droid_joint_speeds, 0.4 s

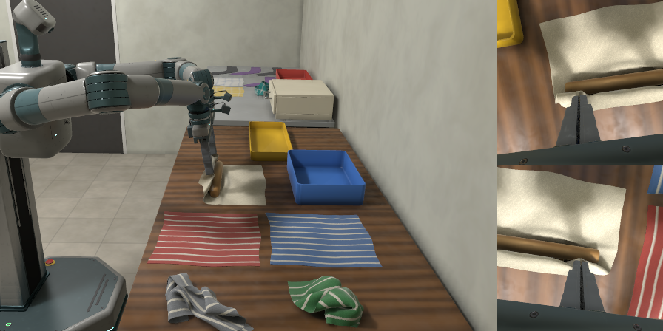R joints 110 33 -112 98 -82 74 62, 661 -181 83, 15 0 -99, -1 -100 0, 2. L joints 94 15 -87 88 -94 92 72, 663 7 84, 15 0 -99, -1 -100 0, 2. Torso joints 570. Base. Camera 753 -1606 676, 2 93 -37, 100 -2 2

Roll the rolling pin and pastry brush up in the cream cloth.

[-0.12, -0.16, 0.03, -0.49, 0.22, 0.14, -0.35, 1.00, -0.04, -0.15, 0.01, -0.52, 0.13, 0.07, -0.37, 1.00, 0.000, 0.000, 0.000, 0.000]
